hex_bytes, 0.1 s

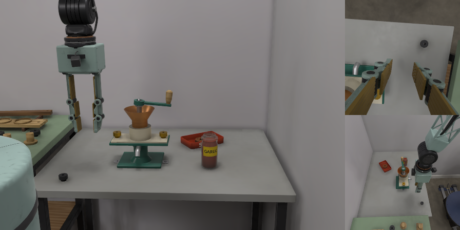R -267 343 1135, 1 100 0, -99 1 13, 48. Base. Camera 512, 0 27 96, 100 1 0

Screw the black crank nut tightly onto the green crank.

83C85486280B7FF713B9B800800800
